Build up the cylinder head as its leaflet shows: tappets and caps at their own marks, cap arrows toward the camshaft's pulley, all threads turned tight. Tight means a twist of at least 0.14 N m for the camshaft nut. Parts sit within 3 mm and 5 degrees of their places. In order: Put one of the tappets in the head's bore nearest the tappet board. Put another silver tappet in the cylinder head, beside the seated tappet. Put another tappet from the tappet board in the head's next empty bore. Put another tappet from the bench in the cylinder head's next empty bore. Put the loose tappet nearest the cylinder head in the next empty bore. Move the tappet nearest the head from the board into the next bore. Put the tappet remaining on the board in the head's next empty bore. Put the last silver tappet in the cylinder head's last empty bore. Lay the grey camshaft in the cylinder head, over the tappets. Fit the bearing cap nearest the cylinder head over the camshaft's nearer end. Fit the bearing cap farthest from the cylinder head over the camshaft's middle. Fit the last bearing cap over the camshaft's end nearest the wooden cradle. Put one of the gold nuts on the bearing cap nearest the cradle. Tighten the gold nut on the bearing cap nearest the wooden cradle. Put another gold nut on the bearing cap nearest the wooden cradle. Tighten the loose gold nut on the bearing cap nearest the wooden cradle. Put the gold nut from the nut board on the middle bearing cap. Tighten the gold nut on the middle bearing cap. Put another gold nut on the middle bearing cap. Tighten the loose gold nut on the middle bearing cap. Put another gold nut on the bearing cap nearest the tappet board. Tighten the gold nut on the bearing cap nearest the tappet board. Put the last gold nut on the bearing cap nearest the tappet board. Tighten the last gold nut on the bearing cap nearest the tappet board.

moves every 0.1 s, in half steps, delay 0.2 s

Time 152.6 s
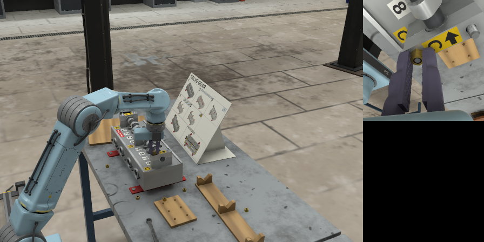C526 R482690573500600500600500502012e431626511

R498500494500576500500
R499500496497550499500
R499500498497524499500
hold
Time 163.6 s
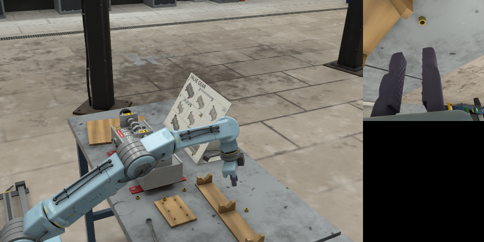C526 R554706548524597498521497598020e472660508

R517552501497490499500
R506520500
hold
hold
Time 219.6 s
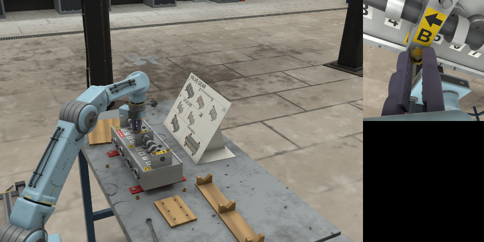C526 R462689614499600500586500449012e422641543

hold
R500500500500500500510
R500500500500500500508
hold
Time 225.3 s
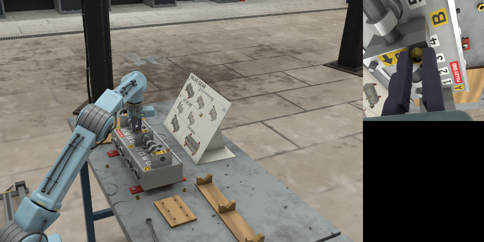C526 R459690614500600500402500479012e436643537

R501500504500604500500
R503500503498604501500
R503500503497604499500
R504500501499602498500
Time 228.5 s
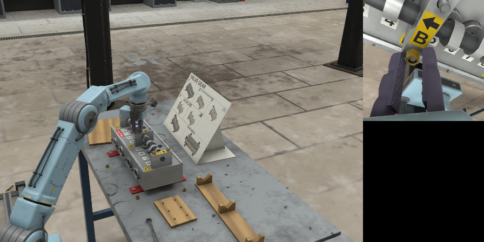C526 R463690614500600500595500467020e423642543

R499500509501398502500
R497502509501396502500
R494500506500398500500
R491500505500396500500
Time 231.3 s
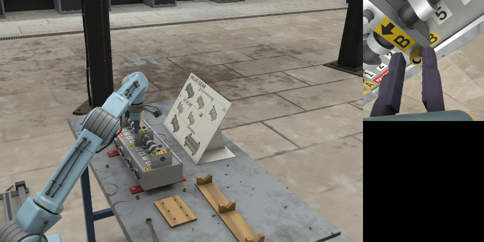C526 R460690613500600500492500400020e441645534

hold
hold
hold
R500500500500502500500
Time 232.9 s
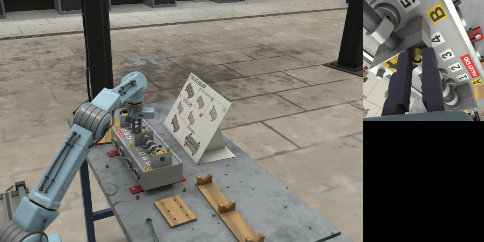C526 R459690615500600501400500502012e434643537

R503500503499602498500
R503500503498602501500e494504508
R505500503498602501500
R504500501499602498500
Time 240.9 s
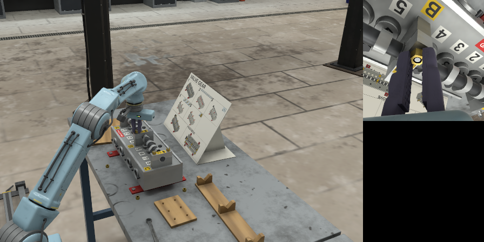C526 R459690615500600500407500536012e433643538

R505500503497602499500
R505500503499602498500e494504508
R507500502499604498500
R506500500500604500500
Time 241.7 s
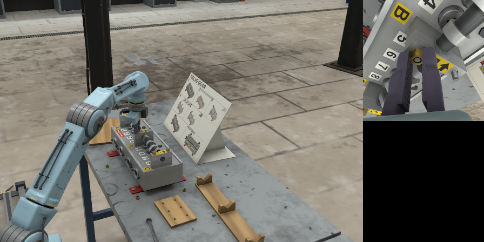C526 R461690616500600500536500593012e428643542

R505500494500604500500
R505500494499604498500
R503500495499602498500
R502500493499602498500
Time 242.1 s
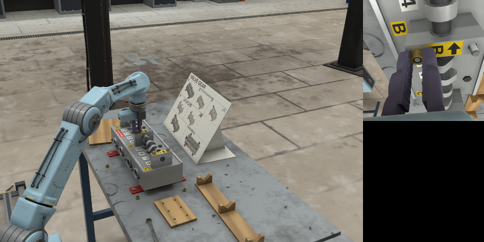C526 R462690615500600500591500541012e425643543

R500500494499604498500e490494501
R500500494500592500500
R501498496500568500500
R501498497499540498500
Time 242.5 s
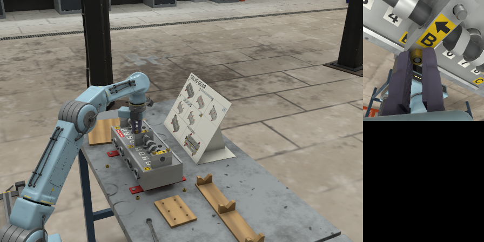C526 R462690614500600500594500466012e422642544

R501498497499518498500
hold
hold
R502498499500498500510
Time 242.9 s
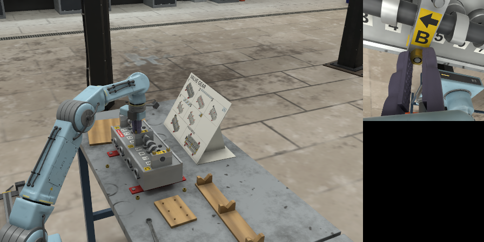C526 R462690614500600500582500442012e420641544

R502498499500498500508
hold
hold
R500502500500498500500
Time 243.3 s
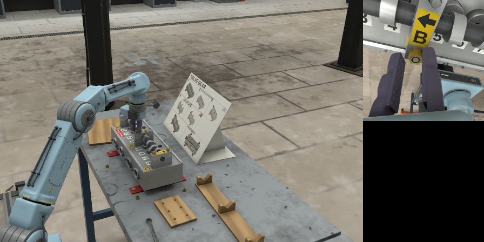C526 R462690614500600500582500443020e420641544

R502502499500484500500
R506500498500464500500
R507500502500436500500
R504500507500412500500
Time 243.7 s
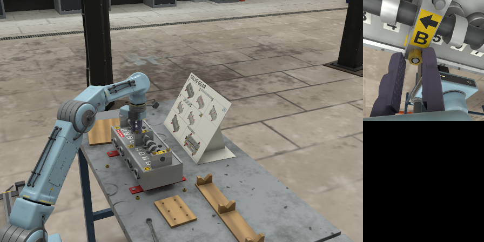C526 R462690614500600500587500450020e421641544

R501500510501400502500
R499500509501396502500
R499500509500398500500
R496500508500398500500
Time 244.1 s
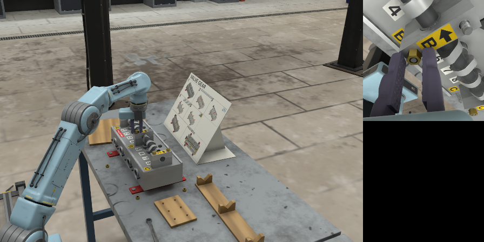C526 R463690615500600500599500514020e424643543

R494502506499396503500
R494502506499396503500
R494500506500394500500
R490498503500394500500
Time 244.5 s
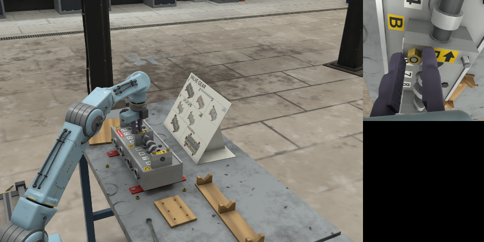C526 R462690617500600500560500580020e427644543

R490500501501394502500
R491500499501390502500
R492500496500392500500
R488500495500390500500
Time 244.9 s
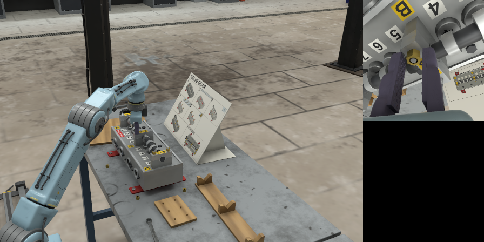C526 R460690617500600500485500599020e429644543

R492500494501394502500e516496485
R494498494501392502500e518496484
R498500492500392500500e517496486
R498500492500396500500
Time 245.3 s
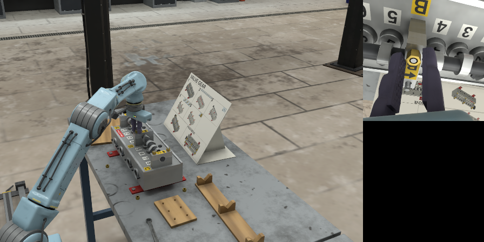C526 R458690616500600500417500556020e431643540

R499500490501396502500
R501500491501398502500
R504500492501398502500
R504502492501398502500
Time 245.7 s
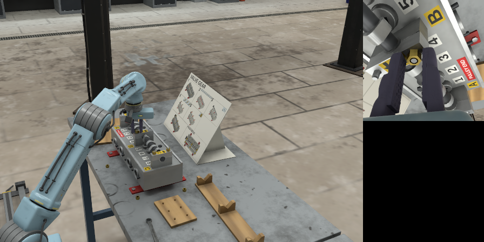C526 R458690614500600500402500479020e434642537

R506500492502398499500
R506498494502398499500
R508500498501402502500e521510493
R507502502501426502500e521516500
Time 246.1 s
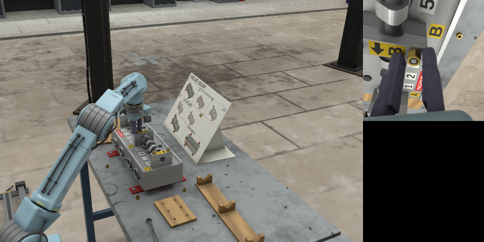C526 R459690612500600500444500417020e437642534

R506500505500452500500
R501498504500474500500
hold
hold
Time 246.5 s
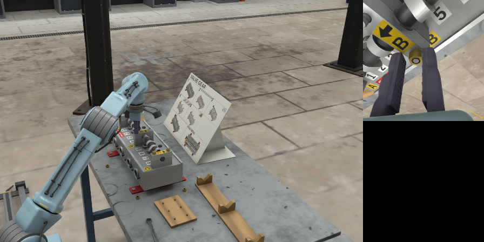C526 R460690613500600500490500400020e440645534

R500500500500500500480
hold
hold
hold
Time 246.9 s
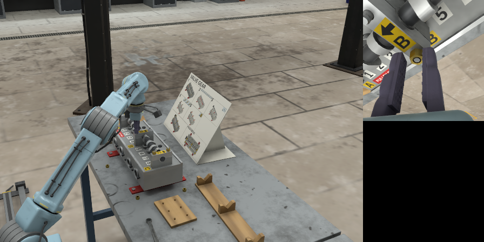C526 R460690613500600500492500400016e440645534

hold
hold
R499500498500504500500
R497500499500518500500
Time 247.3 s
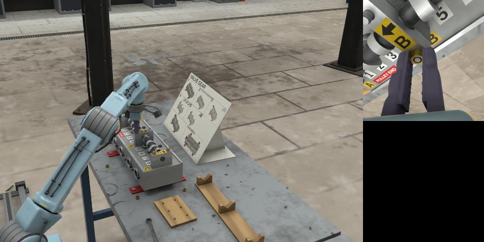C526 R460690613500600500492500400012e440645534

R498500501500536500500
R496500501500564500500
R496500501497586499500
R495500504497598499500
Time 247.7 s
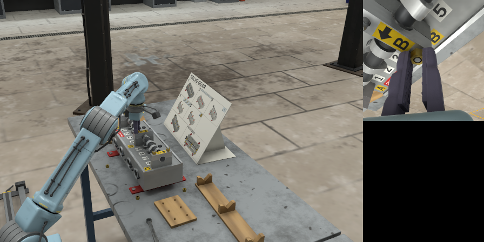C526 R460690613500600500473500404012e440645535

R497500503499600498500e491496505
R497500505499602498500
R497500505499602498500
R499500504499604498500
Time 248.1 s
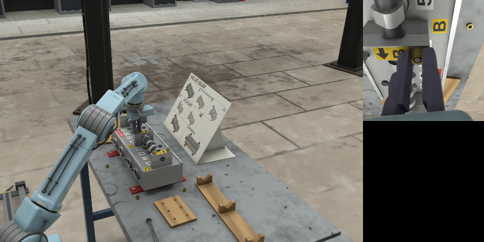C526 R459690614500600500415500447012e437644536

R500500506499602498500
R502500506499602498500
R504500505499600498500
R504500505499600498500e494504508
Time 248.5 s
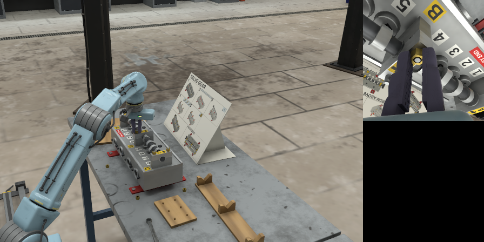C526 R459690615500600500403500523012e434643537

R506500505499606498500
R505500503500604500500
R507500502500608500500
R506500500499606498500
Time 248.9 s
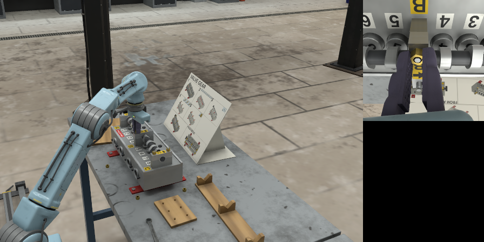C526 R460690616500600500447500585012e432643539

R506500500497608499500
R508500498498606501500
R508500498499608498500
R507500496499606498500
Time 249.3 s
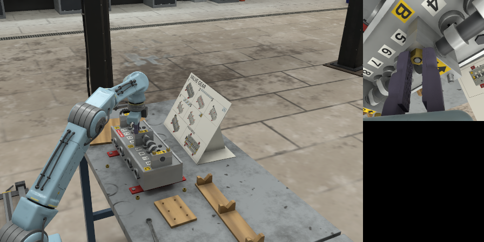C526 R461690616500600500524500597012e429643541

R505500494499602498500
R505500494499602498500e494496500
R505500494499602498500
R502500493500602500500
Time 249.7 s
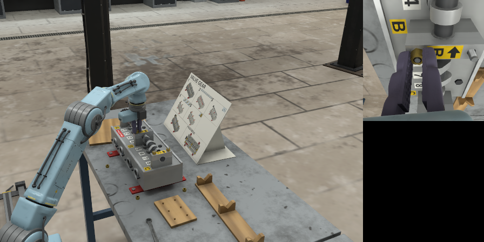C526 R462690616500600500586500551012e426643542

R502500493500598500500
R500500494499580498500
R501500496499564498500
R501500496500554500500
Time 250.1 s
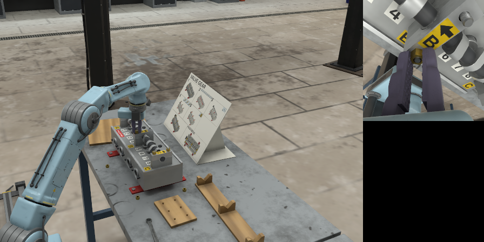C526 R462690614500600500598500480012e424642543

R501500496500550500500
R501500497499530498500
R501500497499512498500
hold
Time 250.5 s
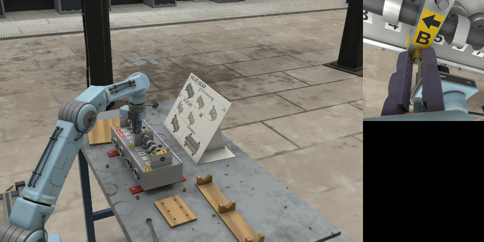C526 R462690614500600500583501445012e422641543

hold
R502500499498500501510
R502500499498500501508
R500500500500500500500
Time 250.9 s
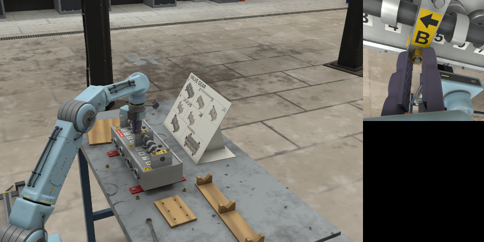C526 R462690614500600500582500443012e421641543

hold
R500500500500498500500
R504502499500482500500
R508500498500462500500
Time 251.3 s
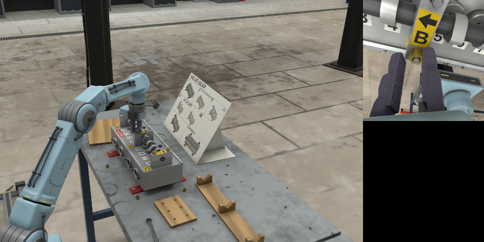C526 R462690614500600500582500443020e421641543

R507500502500436500500
R502500508501414502500
R500500508501406502500
R500500506501408502500
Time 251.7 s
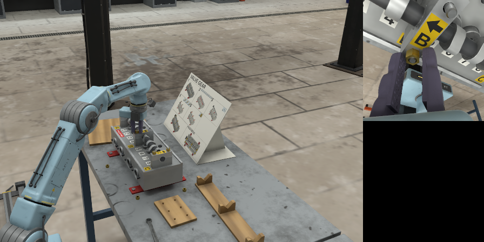C526 R463691614500600500597500476020e423642543

R495500506500428500500
R495500504500450500500
R494500502500474500500
hold
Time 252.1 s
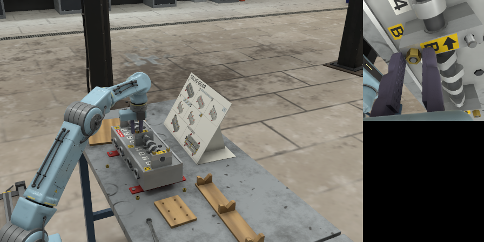C526 R462690615500600500593500536020e426643543

hold
hold
R500500500500500500480
hold
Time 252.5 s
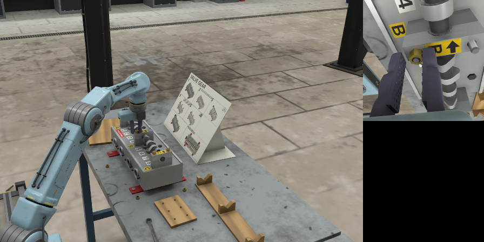C526 R462690615500600500590500543020e426643543

hold
R502500499
hold
hold
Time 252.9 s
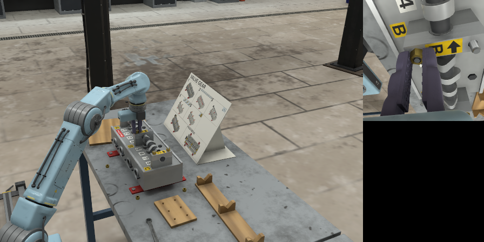C526 R462690615500600500590500543012e426643543

R502500499500508500500
R501500497500524500500
R501500497500526500500
R499500498500514500500
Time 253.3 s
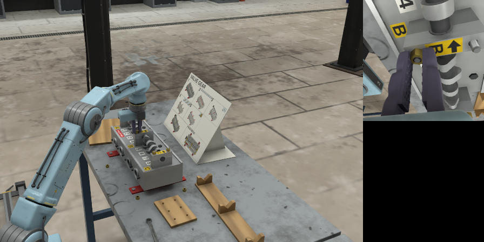C526 R462690615500600500592500539012e426643542

R500500500500514500500
R499500498500526500500
R501500497500534500500
R499500498498536501500e502500499
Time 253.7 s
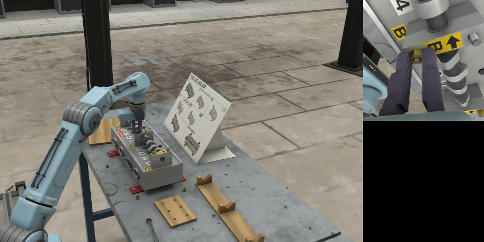C526 R462690615500600500597500526013e425642542

R499500498498528501500
R500500500500514500500
hold
hold
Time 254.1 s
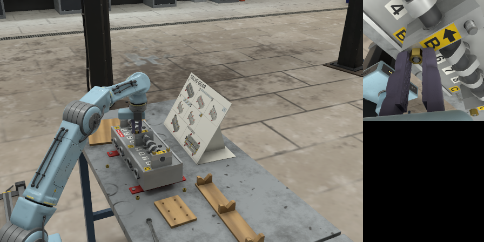C526 R462690615500600500600500505014e425642542

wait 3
R498500501
hold
hold
R498500501500502500510
R498500501500502500506
hold
hold
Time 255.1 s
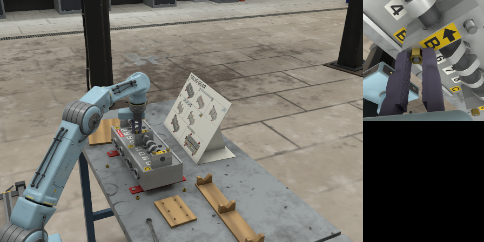C526 R462690615500600500600500504016e425642542

R499492503
R501478502
R503464501
R502456499
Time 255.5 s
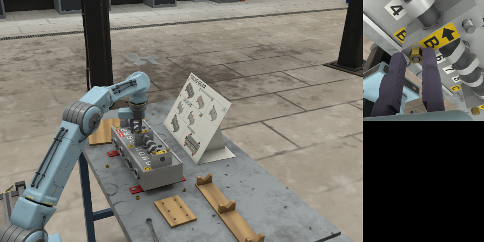C526 R462690615500600500600500504020e425642543

R502468499
R500486500
hold
hold
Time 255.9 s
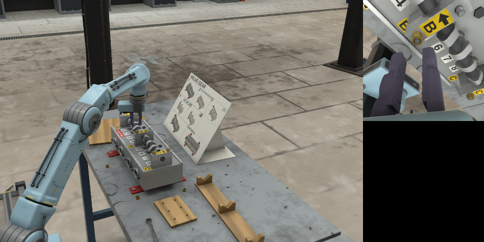C526 R462682615500600500600500504020e425643544

hold
hold
R502500499
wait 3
B500503500
B500511500
B500522500
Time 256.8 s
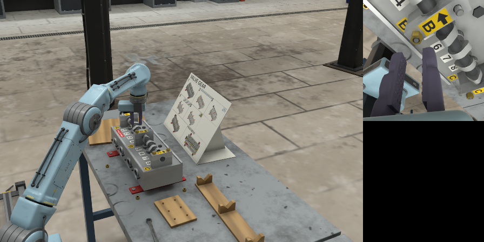C526 R463682615500600500600500504020e425643544

B500534500
B500544500
B499552500
B499557500
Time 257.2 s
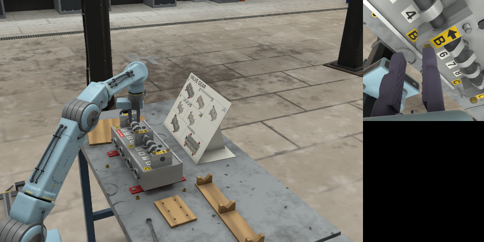C526 R459682622500600500600500504020e422643551

B500561501
B500563501
B500562500
B499560500
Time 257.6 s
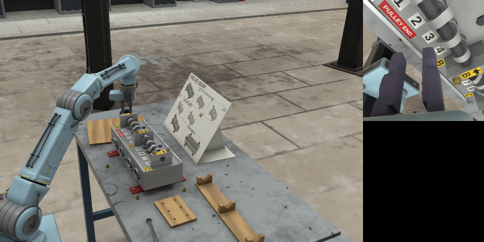C526 R448682645500600500600500504020e411643574

B499555500
B500547500
B500538500
B500529500
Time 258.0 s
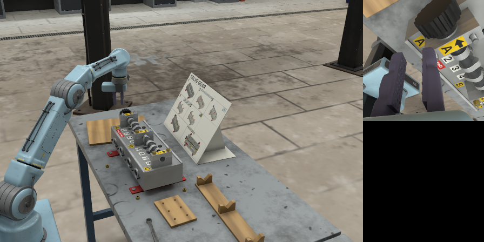C526 R436682669500600500600500504020e400643597

B500518500
R501500497
hold
hold
